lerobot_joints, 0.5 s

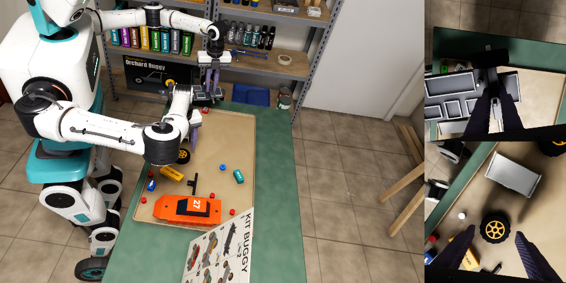R joints 92 26 -105 105 -93 76 -26, 414 -81 63, 1 0 -100, 97 25 1, 78. L joints 86 28 -79 73 -96 98 135, 558 176 153, 0 1 -100, 100 0 0, 17. Torso joints 388. Base. Camera 334 -836 901, 17 67 -72, 98 -15 9
{"right_j1.pos": 91.8, "right_j2.pos": 26.4, "right_j3.pos": -105.0, "right_j4.pos": 105.1, "right_j5.pos": -92.5, "right_j6.pos": 75.8, "right_j7.pos": -25.5, "right_grip.pos": 61, "left_j1.pos": 86.0, "left_j2.pos": 28.1, "left_j3.pos": -79.5, "left_j4.pos": 73.5, "left_j5.pos": -96.0, "left_j6.pos": 97.6, "left_j7.pos": 134.7, "left_grip.pos": 13, "t1.pos": 387.9, "forward.pos": 0.0, "left.pos": 0.0, "turn_left.pos": 0.0}

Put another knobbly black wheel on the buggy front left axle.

{"right_j1.pos": 87.8, "right_j2.pos": 25.4, "right_j3.pos": -107.3, "right_j4.pos": 102.9, "right_j5.pos": -96.5, "right_j6.pos": 72.7, "right_j7.pos": -25.5, "right_grip.pos": 61, "left_j1.pos": 86.2, "left_j2.pos": 27.9, "left_j3.pos": -79.5, "left_j4.pos": 73.0, "left_j5.pos": -95.8, "left_j6.pos": 97.9, "left_j7.pos": 134.5, "left_grip.pos": 0, "t1.pos": 388.0, "forward.pos": 0.0, "left.pos": 0.0, "turn_left.pos": 0.0}
